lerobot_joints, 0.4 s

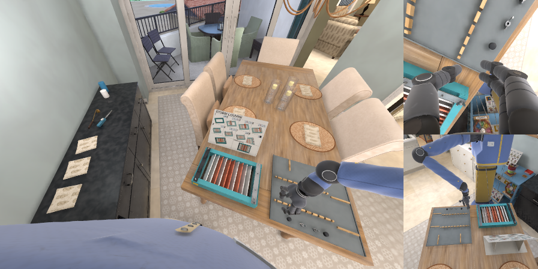R joints 88 56 -131 122 -52 -22 -54, 501 -346 119, 0 1 -100, -92 -39 0, 39, tips 0 -31 176, 15 30 178, -15 30 178. Torso joints 928. Base. Camera 130 20 975, 61 23 -76, 35 -94 -1
{"j1.pos": 87.7, "j2.pos": 55.6, "j3.pos": -131.1, "j4.pos": 121.8, "j5.pos": -52.0, "j6.pos": -22.4, "j7.pos": -54.0, "grip.pos": 25, "thumb_x.pos": 0.0, "thumb_y.pos": -31.3, "thumb_z.pos": 176.3, "index_x.pos": 15.2, "index_y.pos": 29.9, "index_z.pos": 178.3, "middle_x.pos": -15.2, "middle_y.pos": 30.0, "middle_z.pos": 178.2, "t1.pos": 927.6, "forward.pos": 0.0, "left.pos": 0.0, "turn_left.pos": 0.0}

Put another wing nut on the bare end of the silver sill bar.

{"j1.pos": 84.8, "j2.pos": 65.4, "j3.pos": -132.3, "j4.pos": 119.8, "j5.pos": -48.0, "j6.pos": -23.5, "j7.pos": -98.0, "grip.pos": 25, "thumb_x.pos": 0.0, "thumb_y.pos": -31.4, "thumb_z.pos": 176.3, "index_x.pos": 15.2, "index_y.pos": 29.7, "index_z.pos": 178.2, "middle_x.pos": -15.2, "middle_y.pos": 29.8, "middle_z.pos": 178.2, "t1.pos": 926.7, "forward.pos": 0.0, "left.pos": 0.0, "turn_left.pos": 0.0}
